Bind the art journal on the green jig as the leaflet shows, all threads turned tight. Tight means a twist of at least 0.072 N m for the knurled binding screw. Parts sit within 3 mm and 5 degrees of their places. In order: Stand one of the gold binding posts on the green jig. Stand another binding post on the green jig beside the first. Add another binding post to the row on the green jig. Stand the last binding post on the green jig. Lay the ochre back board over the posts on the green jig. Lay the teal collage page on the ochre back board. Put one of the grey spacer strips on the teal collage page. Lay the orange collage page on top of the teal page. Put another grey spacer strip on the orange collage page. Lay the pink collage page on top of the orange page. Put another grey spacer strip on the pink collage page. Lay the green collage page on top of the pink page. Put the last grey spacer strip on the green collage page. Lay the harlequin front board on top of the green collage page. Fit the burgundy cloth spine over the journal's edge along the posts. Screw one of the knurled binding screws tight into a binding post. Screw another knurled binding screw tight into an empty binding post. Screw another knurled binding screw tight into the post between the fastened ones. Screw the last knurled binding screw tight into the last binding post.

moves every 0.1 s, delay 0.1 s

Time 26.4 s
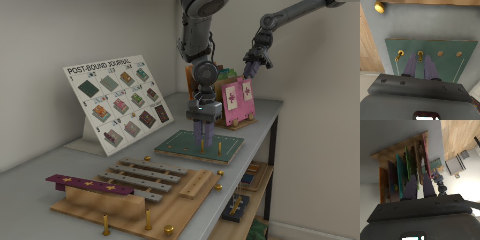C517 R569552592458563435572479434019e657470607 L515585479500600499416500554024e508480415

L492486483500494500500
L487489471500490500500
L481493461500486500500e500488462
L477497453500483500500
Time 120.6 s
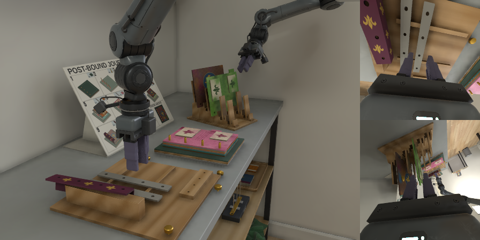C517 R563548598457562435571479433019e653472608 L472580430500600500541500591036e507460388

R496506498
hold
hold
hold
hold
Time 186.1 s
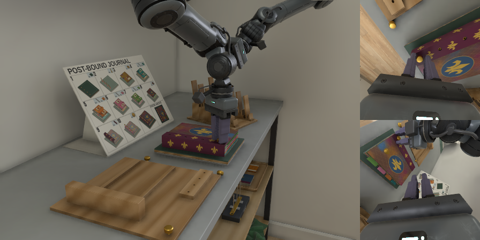C517 R528536512441554440465416459013e633471584 L527580473500600500442500581024e487484416

L500500500500442500500e501502498
L500500500500442500500e501501499
L500500500500442500500e500499501
L500500500500442500500e500501499
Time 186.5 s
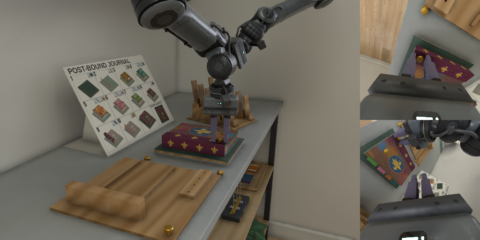C517 R528536512441554440465416459013e633471584 L527580473500600500400500505024e487485416

L500500500500444499487
L500500500500455499500
L500500499500472500500
L500500500500498500500e499498502
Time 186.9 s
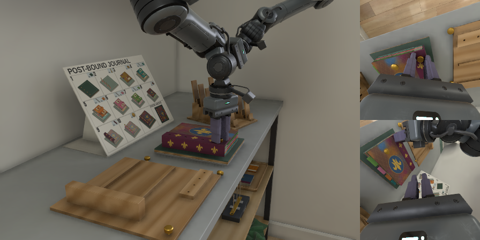C517 R528536512441554440465416459013e633471584 L527580473501600500427501431021e488488414

L500500500500524500500
L500500500500542500500
L500500500500553500500
L500500500500558500500e495482513
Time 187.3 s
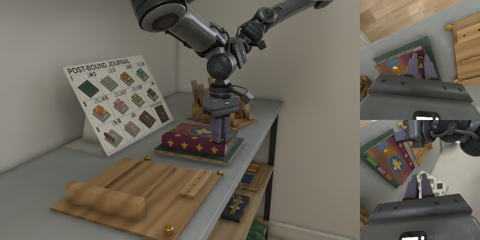C517 R528536512441554440465416459013e633471584 L527580473501600500412501453016e487486415

L500500500500558501500
L500500500500558500500
L500500500500558500500e496482513
L500500500500558500500
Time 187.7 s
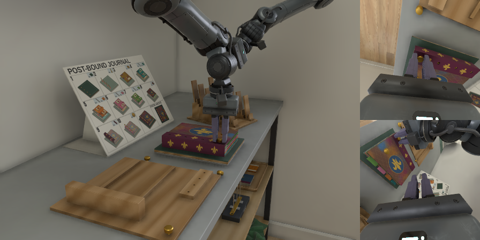C517 R528536512441554440465416459013e633471584 L527580473501600500408501539016e485478421

L500500500500558500500e498480515
L500500500501558500500
L500500500501558500500
L500500500500558500500e502479518
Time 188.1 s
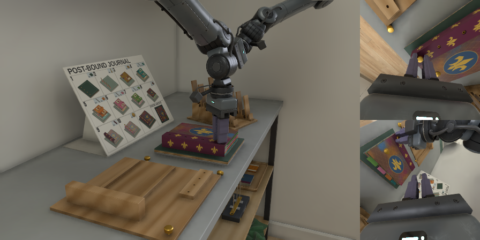C517 R528536512441554440465416459013e633471584 L527580472501600500473500596016e484470427

L500500501500558501500
L499500501500558500500
L500500500500558500500e503487511
L500500500501559500500e502491507
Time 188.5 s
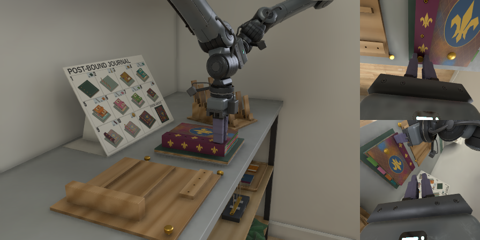C517 R528536512441554440465416459013e633471584 L527580472500600499558501581016e486461435

L500500501501558500500e501496503
L500500501500558500500e499500499
L500500501500558500500e500500500
L500500500500558500500e500498501
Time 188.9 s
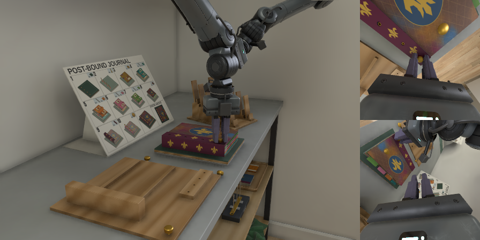C517 R528536512441554440465416459013e633471584 L527580472500600500600500505016e486459437

L500500500500558500500e499499499
L500500500500558500500e500499500
L500500501500558500500e500500500
L500500501500558500500e500498501
